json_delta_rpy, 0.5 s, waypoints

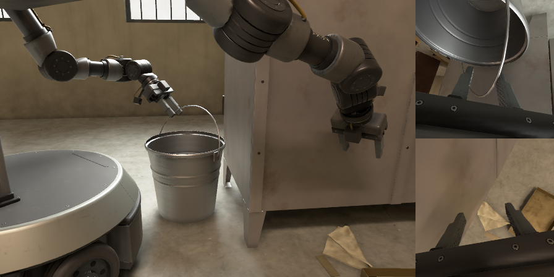R 563 -648 324, 60 -5 -80, -9 -100 0, 70. L 511 -34 348, 15 -71 -69, 98 22 -1, 40. Camera -268 -805 576, 75 60 -29, 62 -78 0

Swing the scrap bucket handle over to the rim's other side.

{"right": {"position": {"x": -0.2, "y": -0.2, "z": -0.1}}, "left": {"position": {"x": -40.4, "y": -9.9, "z": 10.9}, "rotation": {"roll": 8.7, "pitch": -10.4, "yaw": -11.4}}}
